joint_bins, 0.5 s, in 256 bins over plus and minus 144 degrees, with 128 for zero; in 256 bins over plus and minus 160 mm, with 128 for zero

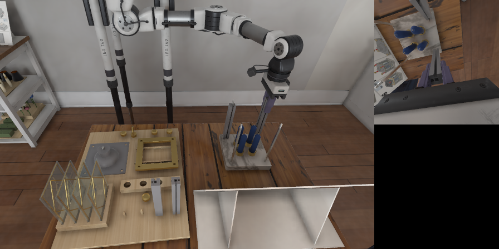R joints -93 92 89 72 89 91 113, 584 521 189, 0 0 -100, -100 5 0, 22. Torso joints 672. Base. Camera 1172 167 646, -74 8 -67, 8 100 3

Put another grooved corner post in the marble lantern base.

128 126 129 128 129 126 128 88 128 128 128 128
